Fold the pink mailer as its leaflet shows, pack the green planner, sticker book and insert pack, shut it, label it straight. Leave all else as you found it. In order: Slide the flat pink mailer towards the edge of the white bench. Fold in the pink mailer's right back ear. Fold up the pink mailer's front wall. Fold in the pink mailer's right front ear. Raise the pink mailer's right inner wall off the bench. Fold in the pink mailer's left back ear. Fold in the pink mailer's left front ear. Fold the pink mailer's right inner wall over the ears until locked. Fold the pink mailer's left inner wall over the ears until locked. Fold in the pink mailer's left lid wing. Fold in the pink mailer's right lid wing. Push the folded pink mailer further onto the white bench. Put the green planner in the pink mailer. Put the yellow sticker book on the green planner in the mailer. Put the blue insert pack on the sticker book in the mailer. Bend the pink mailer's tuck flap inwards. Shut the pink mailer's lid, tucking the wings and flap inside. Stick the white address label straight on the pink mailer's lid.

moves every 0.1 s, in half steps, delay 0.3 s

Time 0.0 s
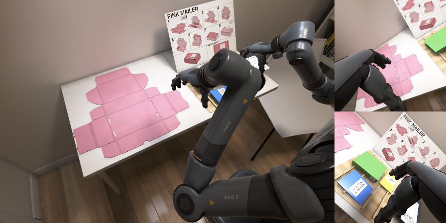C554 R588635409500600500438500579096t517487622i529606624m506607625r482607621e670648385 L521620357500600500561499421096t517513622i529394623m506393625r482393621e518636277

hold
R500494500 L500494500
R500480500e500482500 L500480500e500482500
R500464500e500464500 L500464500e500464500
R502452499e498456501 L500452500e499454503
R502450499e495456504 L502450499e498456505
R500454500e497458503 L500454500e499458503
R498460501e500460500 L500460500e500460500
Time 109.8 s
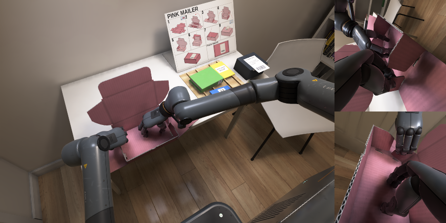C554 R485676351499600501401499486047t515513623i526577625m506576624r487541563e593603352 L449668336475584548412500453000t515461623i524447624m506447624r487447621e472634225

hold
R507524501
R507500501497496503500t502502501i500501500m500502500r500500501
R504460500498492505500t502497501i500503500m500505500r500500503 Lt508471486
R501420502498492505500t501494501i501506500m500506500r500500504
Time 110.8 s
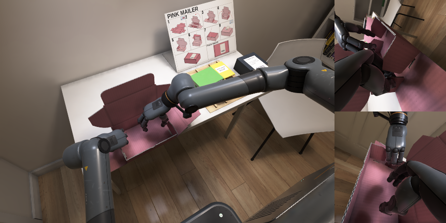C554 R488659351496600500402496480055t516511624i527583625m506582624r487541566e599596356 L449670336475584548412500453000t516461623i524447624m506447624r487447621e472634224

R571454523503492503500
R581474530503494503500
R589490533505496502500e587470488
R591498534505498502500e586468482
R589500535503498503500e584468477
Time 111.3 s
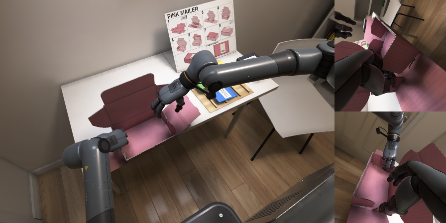C554 R503641355492600503405493471056t516511624i527583625m506583624r487541567e615585359 L449670336475584548412500453000t516461623i524447624m506447624r487447621e472634225

R571502528503498503500
R550500520
R523502512 L496514500t508471486i499518491
hold
hold
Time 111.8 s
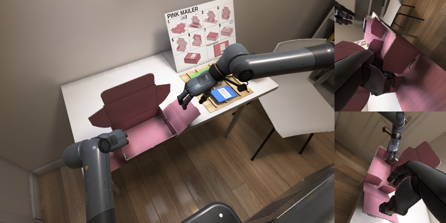C554 R526640363488599507405491469056t516511624i527583625m506583624r487541567e638577354 L449670336475584548412500453000t516461623i524447624m506447624r487448621e472634225

hold
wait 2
R500500500
hold
hold
R498502501
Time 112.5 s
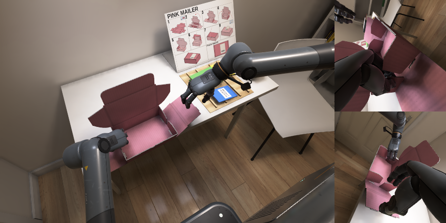C554 R528640364489599507405491469056t516511624i527583625m506583624r487541567e640576353 L449670336475584548412500453000t516461623i524447624m506447624r487448621e472634225

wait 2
R512514512500498504500 L496514502
R529530527500496509500
R549546542498494512500 L496512506497498499500
R561556550497492514500 L495512509497496499500
R560564552496492517500 L495512509
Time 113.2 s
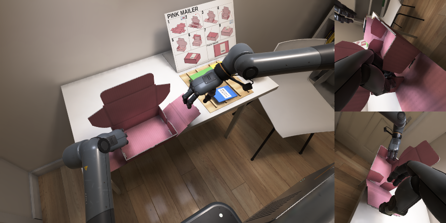C554 R530641365486599507406489468056t516511624i527583625m506583624r487541567e641576352 L449670336475584548412500453000t516461623i524447624m506447624r487448621e472634225

R553566547498492516500 L496510506
R528572529498490516500
R502576514497488514500
R481562502498490516500e475558498
R469538494496492521500e475548498
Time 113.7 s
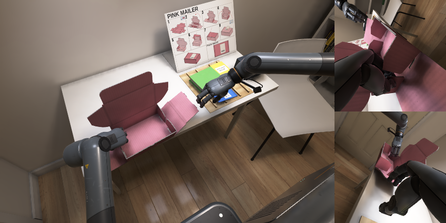C554 R545657377472596504411475462056t516511624i527583625m506583624r487541567e649584346 L448670337474584547412500452000t517461623i524447624m506448623r487448621e472634226

R464508487493494523500e481542495
R458482483493496523500
R453464481493494518500
R449456478493494514500
R445458474495496509500
